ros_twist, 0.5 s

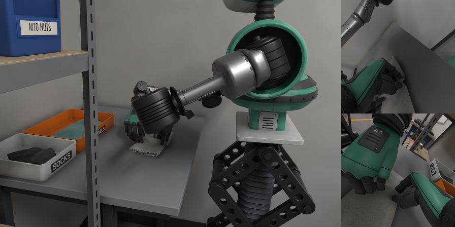R 441 -81 24, -14 0 -99, -1 100 0, 4, tips 18 33 124, 21 53 126, 6 51 125, -13 47 121, -27 49 109. L 343 -92 23, 14 1 -99, -1 100 0, 3, tips 10 -36 124, 20 -55 126, 1 -53 127, -13 -48 122, -28 -49 109. Base. Camera 106 942 470, 20 -94 -29, -97 -22 5

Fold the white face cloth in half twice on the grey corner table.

right_twist: {linear: {x: 0.002, y: 0.075, z: 0.137}, angular: {x: 0.18, y: 0.00, z: 0.00}}
right_gripper: {position: 0.000}
right_thumb: {thumb_x: 0.000, thumb_y: 0.003, thumb_z: -0.001}
right_index: {index_x: 0.000, index_y: -0.003, index_z: -0.001}
right_middle: {middle_x: 0.000, middle_y: 0.000, middle_z: 0.000}
right_ring: {ring_x: 0.000, ring_y: 0.000, ring_z: 0.000}
right_little: {little_x: 0.000, little_y: 0.000, little_z: 0.000}
left_twist: {linear: {x: -0.003, y: 0.083, z: 0.145}, angular: {x: 0.13, y: 0.00, z: 0.00}}
left_gripper: {position: 0.000}
left_thumb: {thumb_x: 0.000, thumb_y: 0.000, thumb_z: 0.000}
left_index: {index_x: -0.001, index_y: 0.002, index_z: 0.001}
left_middle: {middle_x: 0.000, middle_y: 0.002, middle_z: 0.001}
left_ring: {ring_x: 0.000, ring_y: 0.000, ring_z: 0.000}
left_little: {little_x: 0.000, little_y: 0.000, little_z: 0.000}
cmd_vel: {linear: {x: 0.000, y: 0.000}, angular: {z: 0.000}}
